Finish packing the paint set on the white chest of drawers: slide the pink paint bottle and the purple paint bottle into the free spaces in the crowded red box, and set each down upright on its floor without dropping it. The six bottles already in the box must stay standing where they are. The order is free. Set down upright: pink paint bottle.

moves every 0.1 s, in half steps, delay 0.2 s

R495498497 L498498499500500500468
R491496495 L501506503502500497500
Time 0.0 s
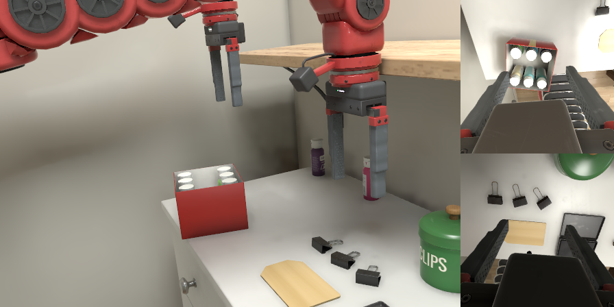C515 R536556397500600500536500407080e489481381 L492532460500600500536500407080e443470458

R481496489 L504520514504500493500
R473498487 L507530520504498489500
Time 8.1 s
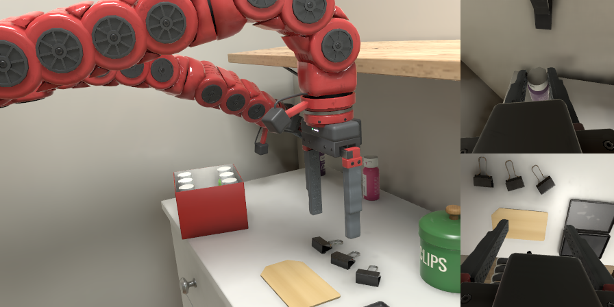C515 R526567392500600500536500407080e477492384 L544571518567556548559499419028e458512461

R497498498
Le500526488
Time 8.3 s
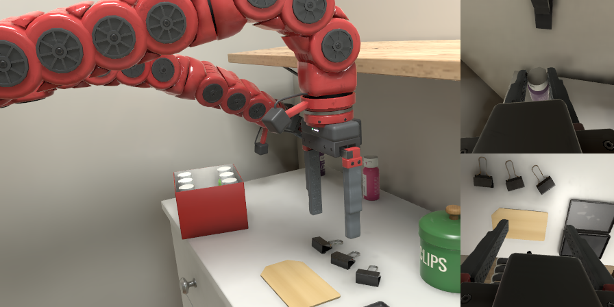C515 R526567392500600500536500407080e477493383 L544571517567556548559499419028e458512460

hold
Le498536487
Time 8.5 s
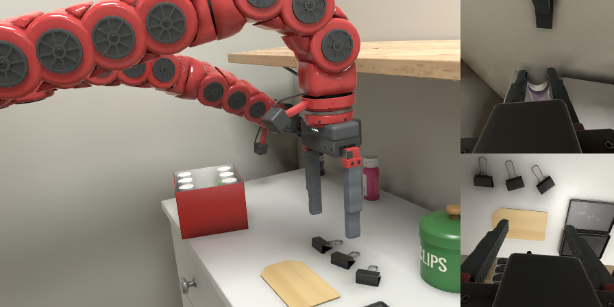C515 R525567392500600500536500407080e476493384 L544571517567556548559499419028e459512460

Le495544488
L497496498e492556491
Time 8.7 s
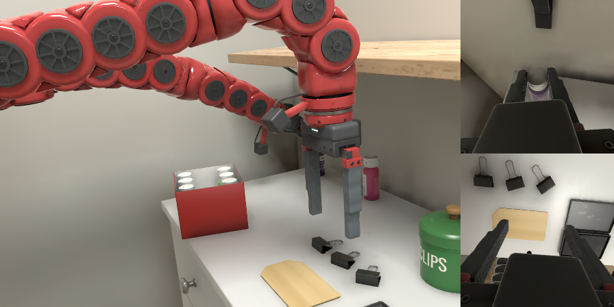C515 R525567392500600500536500407080e476493384 L544571517567556548559499419028e459513459

Le487560495
L494492499
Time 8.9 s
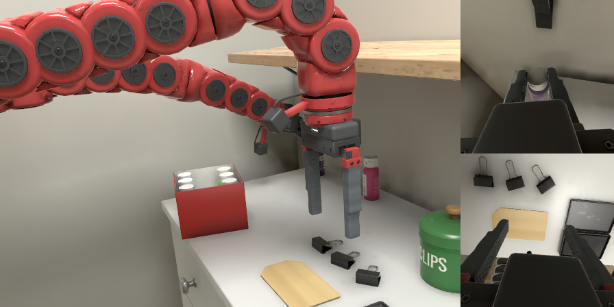C515 R525567392500600500536500407080e476493384 L544571517567556549559500419028e458515458

L484482491501502498500
L477474484501504498500
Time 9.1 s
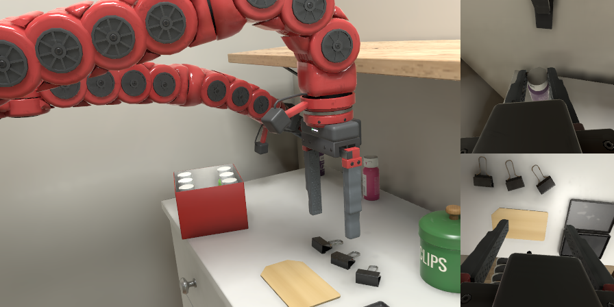C515 R526567392500600500536500407080e477493384 L544571517566557548559500419028e457521458

L469464478502514497500
L463460472502524497500
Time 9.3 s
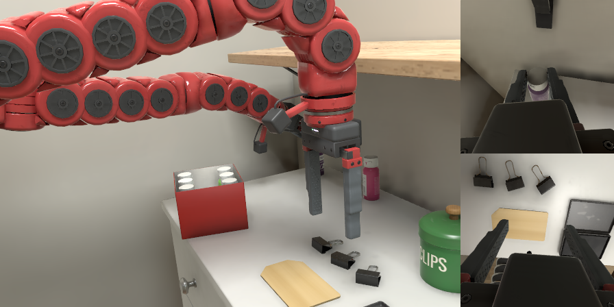C515 R526567392500600500536500407080e477493384 L543570516567557548558500419028e454528457

L457462466501534498500
L450460455501544498500
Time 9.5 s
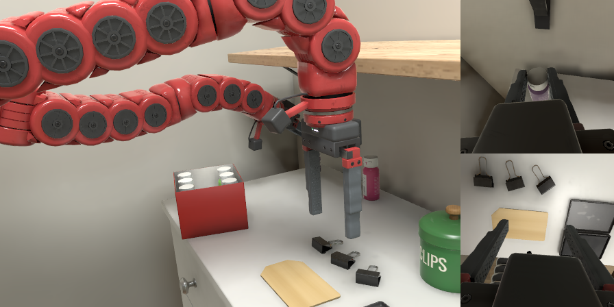C515 R525567392500600500536500407080e477493384 L540567514569556545555500416028e449533457

L441450443501554498500
L428442424501562498500e417520556
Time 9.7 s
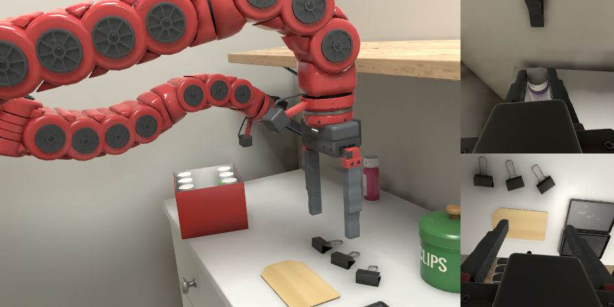C515 R525567392500600500536500407080e477493384 L536564511573556538546500411028e444537460

L423430410501564498500e418504554
L420424399500560500500e426494545
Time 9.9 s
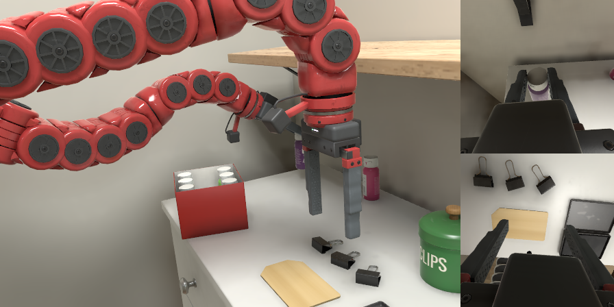C515 R526567392500600500536500407080e477493384 L531560506578556526532500405028e437539463

L422422391500554500500e442488533
R499498497 L419430389497544501500e452492516
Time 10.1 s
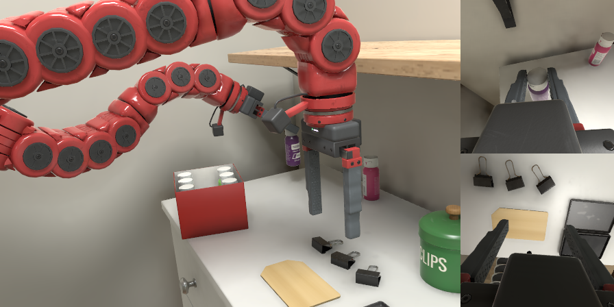C515 R525567392500600500536500407080e477492384 L524555498582556513515501401028e430540467

L415440391497536501500
L407452393497528501500
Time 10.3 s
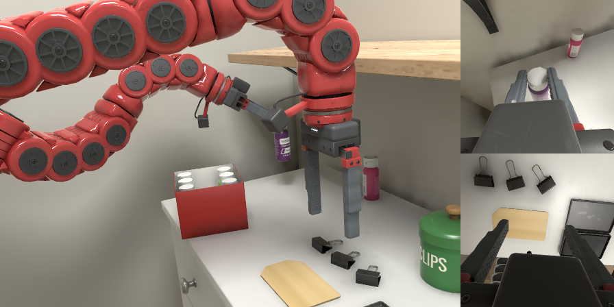C515 R525567392500600500536500407080e477493384 L518549489583556503503501400028e425540468

R498498496 L399466398497520501500e444516489
L396476401498516499500e430520494
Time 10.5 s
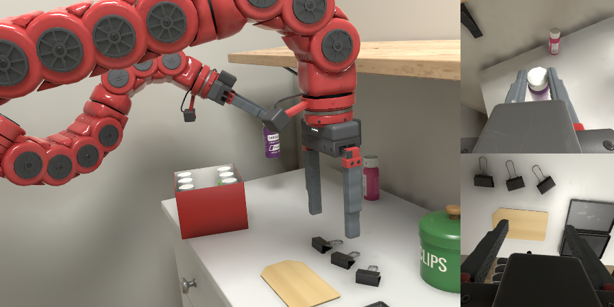C515 R526567392500600500536500407080e477492383 L511545481583556496495501400028e421540467

L391482405e416516502
L393492409499508502500e410510508
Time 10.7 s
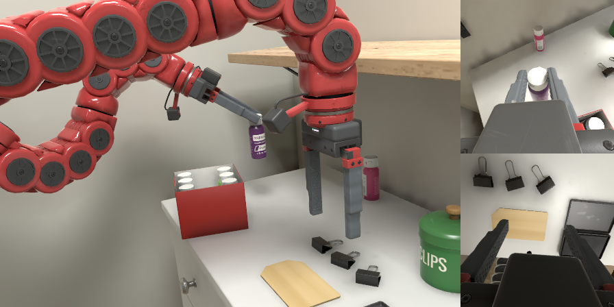C515 R526567392500600500536500407080e477492383 L502543472583555493491501400028e416542466

L402496414e412504509
L419500428e420500511
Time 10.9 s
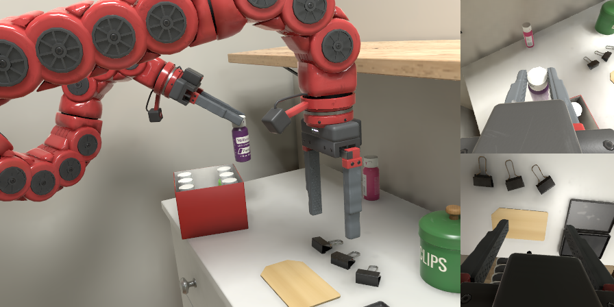C515 R525567392500600500536500407080e477492384 L493542465583555492489501401028e408544466

L439500446497504501500e436494514
L460498465e455492514
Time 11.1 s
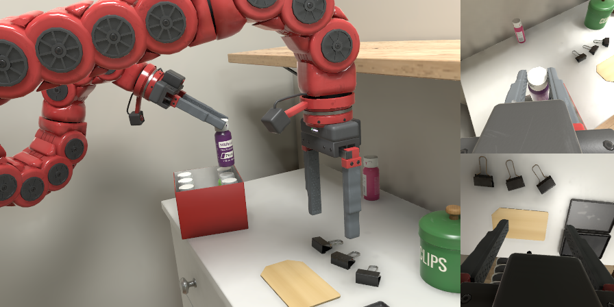C515 R525567392500600500536500407080e477492384 L486542459582556491488501401028e401544466

hold
hold
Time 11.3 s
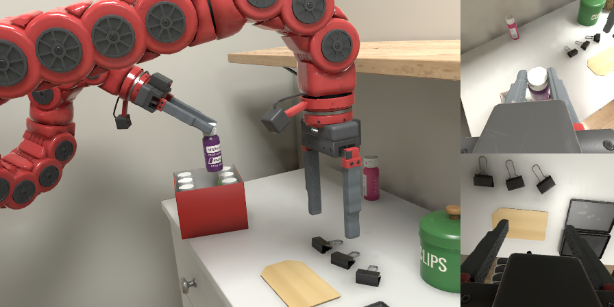C515 R525567392500600500536500407080e477493384 L482543455582556490487501401028e397543467

hold
hold
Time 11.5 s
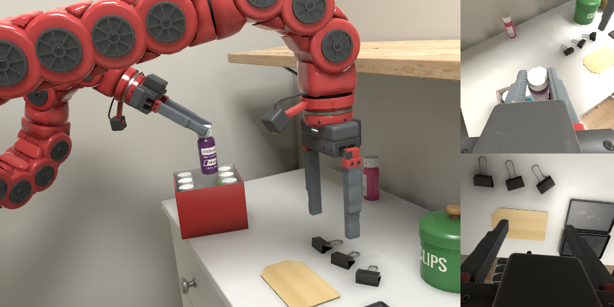C515 R525567392500600500536500407080e477492383 L481543455582556489486500401028e396543468

hold
L498498499
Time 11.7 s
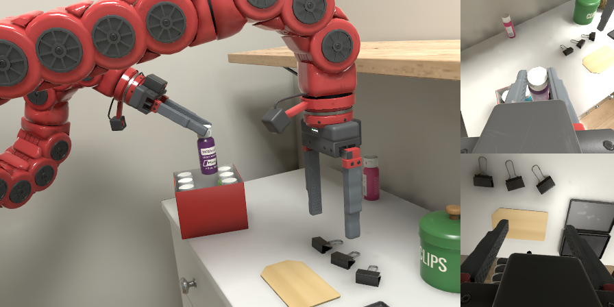C515 R526567392500600500536500407080e477492383 L481543455582556489486500401028e395543468

L496508500499498502500
L496522500e482502503
L496544500500496504500e467508502
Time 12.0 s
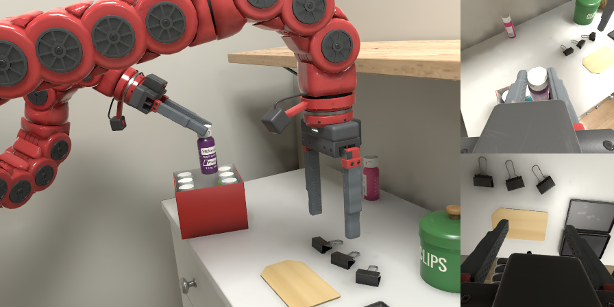C515 R525567392500600500536500407080e477492384 L481543455582556489487500401028e395543468

L496564500500492504500e461518491
L497580498500488504500
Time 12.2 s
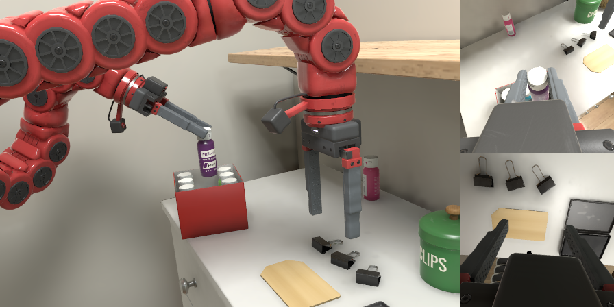C515 R525567392500600500536500407080e477492384 L481546455582557490488500401028e393544468

L498586499501486503500
L498586499501484503500
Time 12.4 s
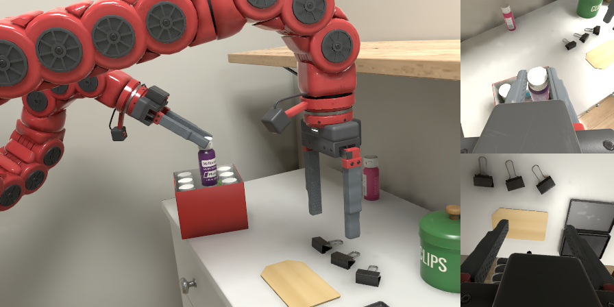C515 R525567392500600500536500407080e477492384 L481552455581558492490499400028e390546467

L498582499502484501500
L496566500502486501500
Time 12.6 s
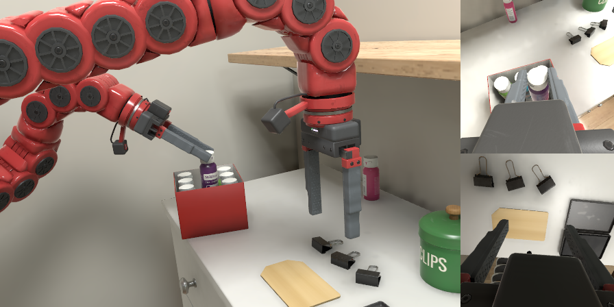C515 R525567392500600500536500407080e477492384 L481559455581559495494499400028e387549464

L497548498
L497530498
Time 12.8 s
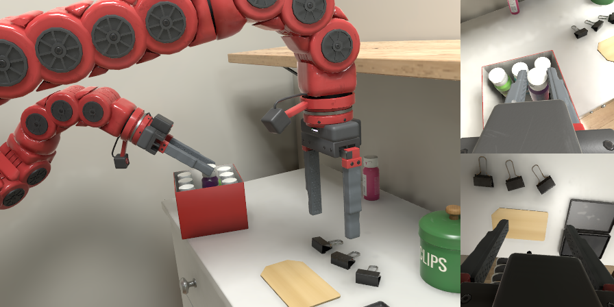C515 R525567392500600500536500407080e477492384 L481566455581559499499500400028e384552461

L498518499500498500500
L498510499
